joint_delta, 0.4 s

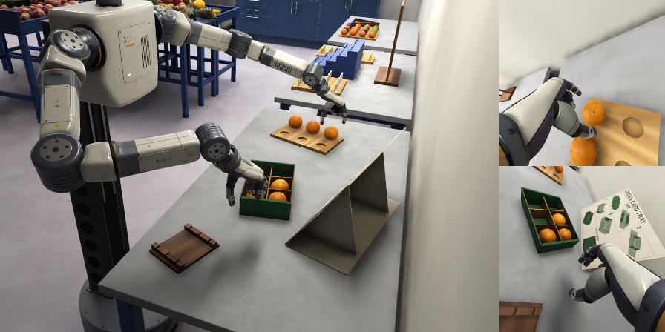R joints 50 50 -58 100 73 -57 -12, 553 -183 1002, 0 0 -100, 61 79 0, 60, tips 15 9 124, 23 84 125, 6 84 125, -10 41 66, -22 39 60. L joints 59 55 -71 53 59 -42 37, 659 570 943, 1 0 -100, -88 -47 -1, 53, tips 15 0 125, 15 -93 125, 6 -43 74, -10 -40 66, -22 -39 59. Torso joints 828. Base. Camera 862 -1040 1624, -29 82 -50, 94 35 4

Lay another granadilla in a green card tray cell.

R500501500501500500500499t500500500i500500500m500500500r500500500l501501500 L476464504438511536475491t500494500i500508500m500500500r500500500l500500499 B500500500
